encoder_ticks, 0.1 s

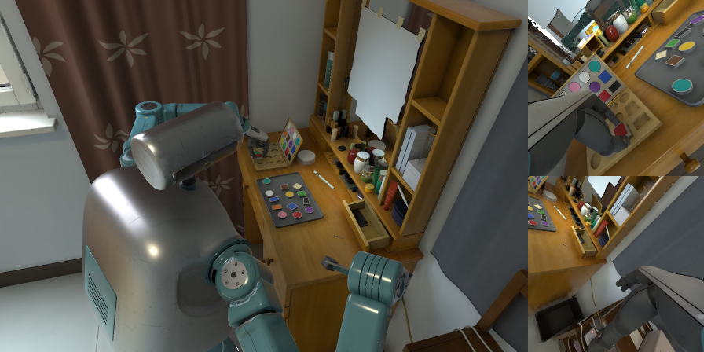R joints -40 66 110 134 102 -99 22, 332 -436 226, 0 0 -100, 100 0 0, 96, tips 15 -12 123, 21 106 124, 4 106 125. L joints 105 64 -90 97 83 -49 7, 626 309 39, 0 0 -100, -89 46 0, 12, tips 15 -28 124, 15 -65 125, 7 -45 62. Torso joints 119. Base. Camera -105 -576 877, 50 58 -64, 76 -65 0
1591,2800,3305,3578,3212,921,2298,96,15,-12,123,21,106,124,4,106,125,3237,2777,1023,3154,2997,1486,2131,12,15,-28,124,15,-65,125,7,-45,62,119,0,0,2048

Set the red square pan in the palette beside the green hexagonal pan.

1591,2801,3305,3578,3212,921,2298,96,15,-12,123,21,106,124,4,106,125,3232,2777,1023,3148,3001,1490,2120,0,16,-38,122,16,-55,122,7,-45,62,119,0,0,2048
